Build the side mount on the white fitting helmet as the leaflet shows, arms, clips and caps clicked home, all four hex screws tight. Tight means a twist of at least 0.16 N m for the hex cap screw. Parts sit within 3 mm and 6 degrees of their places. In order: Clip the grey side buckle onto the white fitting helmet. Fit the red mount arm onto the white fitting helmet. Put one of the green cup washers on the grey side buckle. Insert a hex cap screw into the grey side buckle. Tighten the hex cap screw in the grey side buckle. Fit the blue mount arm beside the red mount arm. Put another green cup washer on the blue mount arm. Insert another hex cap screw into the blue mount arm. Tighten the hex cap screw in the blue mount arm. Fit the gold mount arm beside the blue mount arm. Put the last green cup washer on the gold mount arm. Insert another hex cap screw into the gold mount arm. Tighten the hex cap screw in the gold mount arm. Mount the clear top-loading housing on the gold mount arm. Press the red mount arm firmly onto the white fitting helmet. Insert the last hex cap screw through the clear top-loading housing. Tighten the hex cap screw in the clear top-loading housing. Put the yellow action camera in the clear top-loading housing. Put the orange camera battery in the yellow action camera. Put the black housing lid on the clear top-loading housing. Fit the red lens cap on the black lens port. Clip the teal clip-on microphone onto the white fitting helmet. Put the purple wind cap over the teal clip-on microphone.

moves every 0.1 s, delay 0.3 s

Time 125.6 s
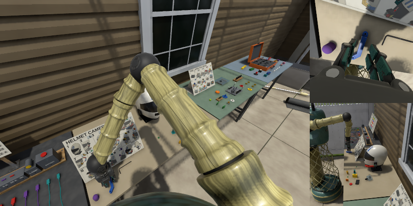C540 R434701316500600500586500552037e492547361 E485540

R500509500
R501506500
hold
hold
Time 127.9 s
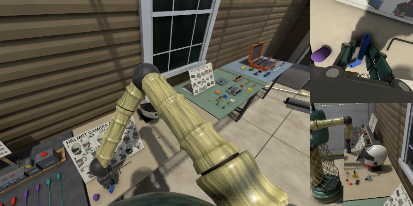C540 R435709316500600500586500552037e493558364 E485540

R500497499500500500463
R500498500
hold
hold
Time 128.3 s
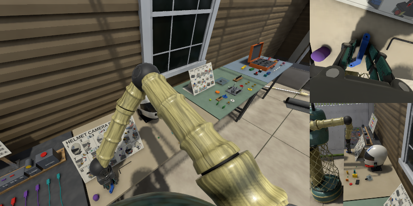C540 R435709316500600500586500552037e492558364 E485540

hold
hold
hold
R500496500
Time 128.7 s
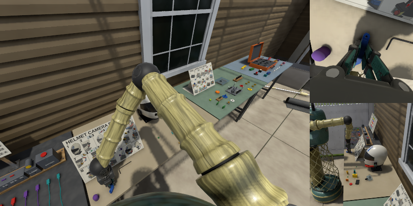C540 R435708316500600500586500552014e492557363 E485540

R500492501
R504487504
R510482509501502501500
R518478517501504502500
R526476523501504503500
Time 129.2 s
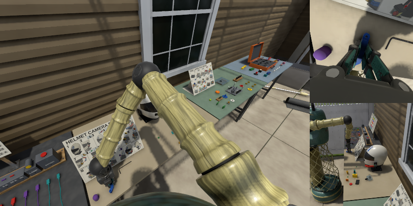C540 R435707316500600500586500552014e493556363 E485540

R533476531502505503500
R539477535502507503500
R543478537501507503500
R545481537501507503500
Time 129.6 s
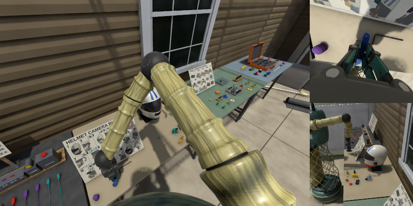C540 R442697323497600502588502548014e504546367 E485540

R544483536501507503500e554478503
R545485536501507502500e554479500
R545486536501507501500e556482499
R546488536501507501500e554484496
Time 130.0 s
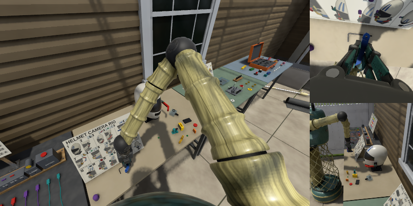C540 R460688339492600504592506539014e529536371 E485540

R546489538500507501500e551484493
R546490538500507501500e549485491
R545491539500507501500
R544493539499507500500
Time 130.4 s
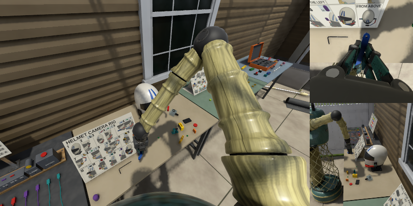C540 R480682355489599507595509529014e554527371 E485540

R543494540499507499500
R542494542499507499500
R540495544499508499500
R537496546499508499500
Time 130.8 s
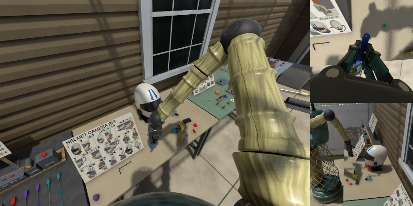C540 R498679370488599507597511520014e575522366 E485540

R533498548498508498500
R528500551498509497500
R520501554498510496500
R513501555497510495500
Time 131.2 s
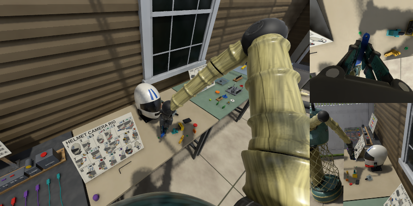C540 R518676391489599506599510507014e591523363 E485540

R506501550497509495500
R500502543498507496500
R497502530500505497500
R496500519500503498500
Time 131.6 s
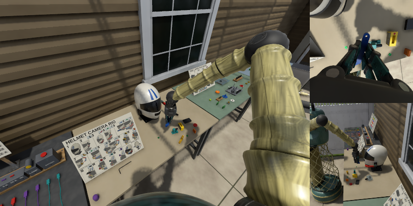C540 R528677415495600502600505492014e596532364 E485540

R497499508
R498499502
hold
hold
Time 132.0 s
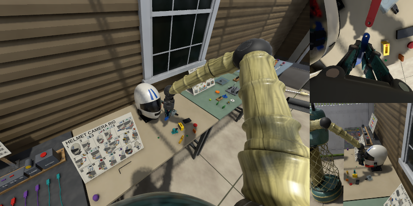C540 R528678429500600499599500484014e591538368 E485540

hold
R500500500
hold
R499501501
R499501502
R499501503501501500500
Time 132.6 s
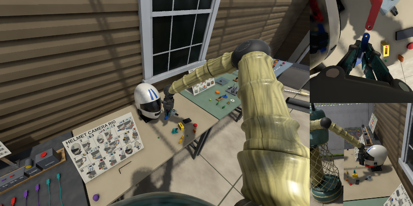C540 R528678430500600500599500484014e590538369 E485540

R499501503
R500500503500500500500
R500499503
R500500500
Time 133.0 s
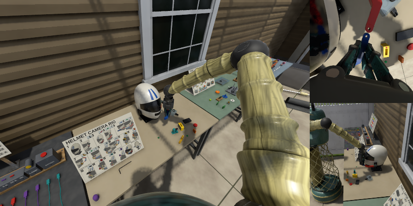C540 R528678431500600500598500483014e590539369 E485540

R499500500
hold
hold
hold
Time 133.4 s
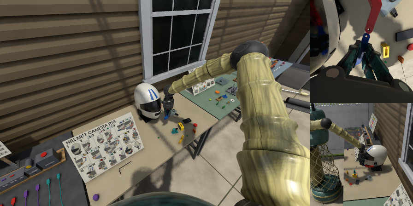C540 R528679431500600500599500483014e590539369 E485540

hold
R500499500
R500498501
hold
R499497502
R499496502
hold
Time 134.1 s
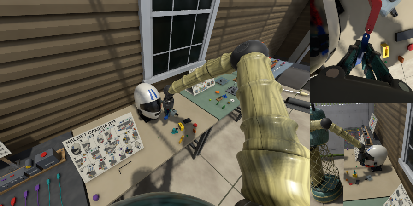C540 R528678431500600500599500483014e590539369 E485540

R500499499
R500499499
hold
hold
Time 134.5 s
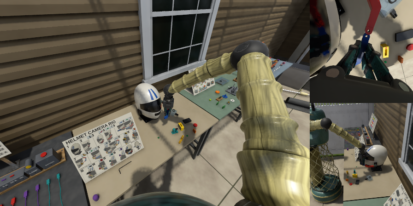C540 R528678432500600500599500483014e590539369 E485540

R500500502
R501500506
R501500508
R501500508
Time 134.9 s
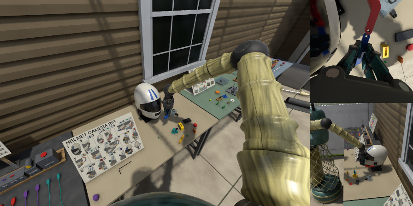C540 R528678432500600500599500483014e590539369 E485540

R501499506
R500499504
R500500504
hold
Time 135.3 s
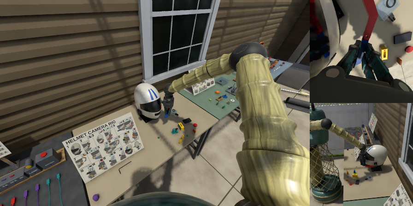C540 R529678435500600500599500483014e590540370 E485540

R500500500
R499500496
hold
R499499496
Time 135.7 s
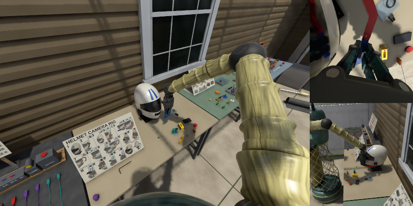C540 R529678435500600500599500483014e590541370 E485540

hold
hold
R500499498
R500499499499499500517
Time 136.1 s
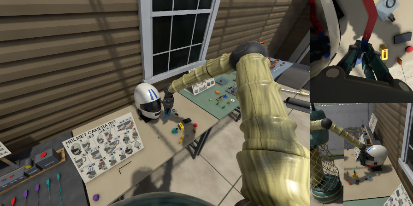C540 R528678435500600501598500482014e590540369 E485540

R500499500
R500500500500500500500
hold
R499499499
R499496499
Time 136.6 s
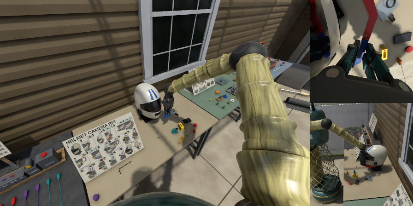C540 R529678435500600500599500483028e590540370 E485540

R500493499
R500489500
R500484499
R499479493
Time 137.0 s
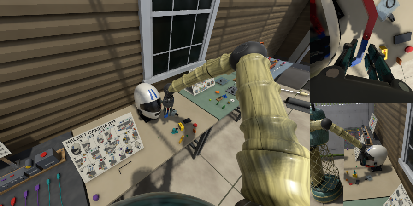C540 R529677435500600500599500483031e590540369 E485540

R499477484
R498478472
R496483462500499500495
R493493453500498499500
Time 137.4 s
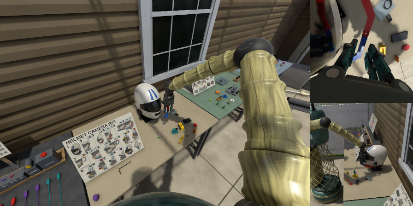C540 R528671434500600500599500483031e592536367 E485540

R489505449500498499500
R484520452
R481533460499498500500e474502510
R478545468499497500500
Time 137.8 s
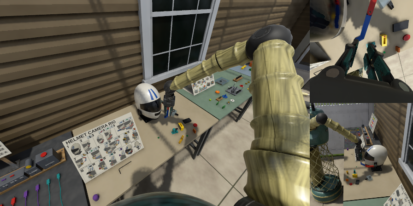C540 R527664418500600501599500484026e595525362 E485540

R476549475
R476546480499498500500
R478537485499497501500
R483526488500498501500
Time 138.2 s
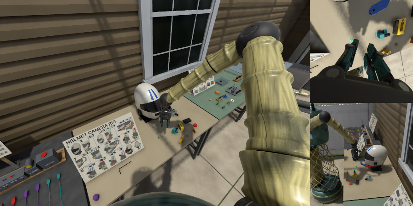C540 R520675402500600501599500487026e584525366 E485540

R489515492
R494507496
hold
hold
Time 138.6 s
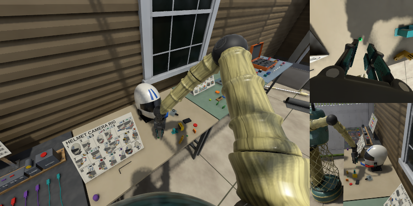C540 R510694393500600500600500490026e570535372 E485540

hold
R500503500500499500500
R500508501
R500514501
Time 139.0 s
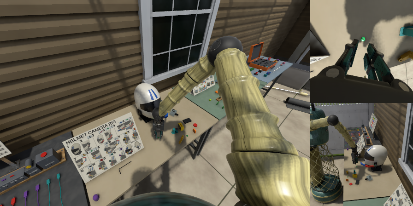C540 R508696392500600500600500490026e568536373 E485540

R500518501
R501520500
R500518500
R500513500
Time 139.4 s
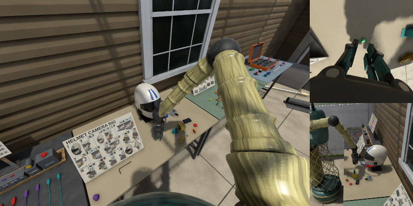C540 R508700392500600500600500491026e567539374 E485540

R500507500
R500503499
R500501499
hold
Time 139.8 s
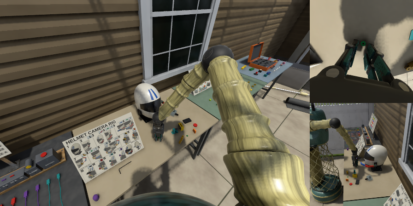C540 R509707393500600500600500491026e565545376 E485540

R500500500
hold
R500501500
R500502500
R499504500
R499505500
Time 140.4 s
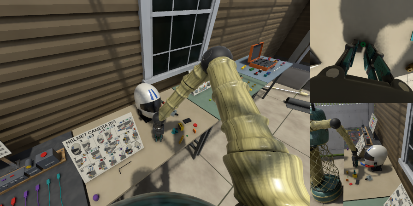C540 R509708393500600500600500491026e564546376 E485540

R500505500
R500500500
R500500500500500500500
R500500500
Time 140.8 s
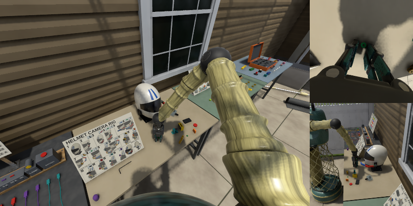C540 R508710393500600500600500491026e564547376 E485540

hold
hold
hold
R500501500
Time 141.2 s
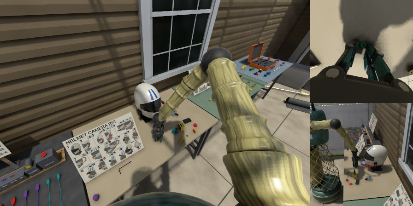C540 R509710392500600500600500491026e564547376 E485540

R500501500500500500484
hold
R500502500
hold
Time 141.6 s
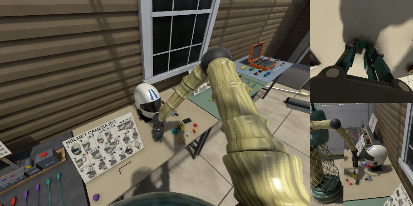C540 R509710393500600500600500491026e564547376 E485540

R500501500
R500501500500500500497
hold
R500501500500500500497
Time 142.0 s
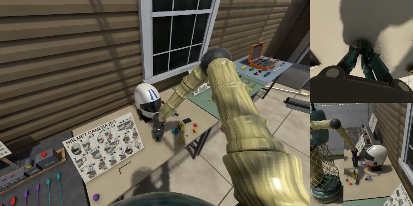C540 R509710393500600500600500491012e564547376 E485540

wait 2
R500498500
R501493500
R503484501
R507475501500499500500
R513465503
R519458506501499499500
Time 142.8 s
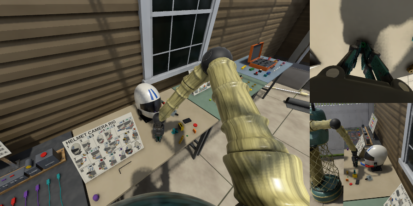C540 R509709392500600500600500491012e565546376 E485540

R523452511
R525450516500498499500
R525450523
R524453529500498500500
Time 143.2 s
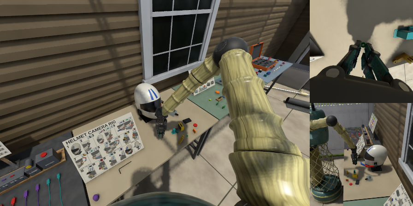C540 R514694394500600501600500493012e574535372 E485540

R521460536500498500500
R517467543499498499500
R512481548499498499500
R507495550499498500500
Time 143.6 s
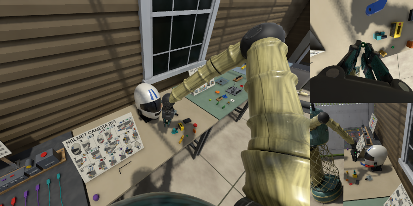C540 R525673404500600502600500495012e593524363 E485540

R502507546499498500500
R499513539500498500500
R497514527
R497511516501499500500
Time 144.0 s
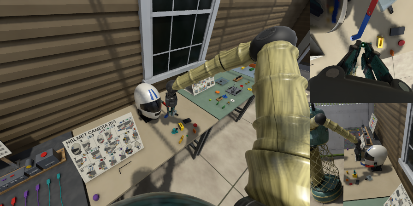C540 R531664424500600500600500499012e599529362 E485540

R498505507
R499501502
hold
hold
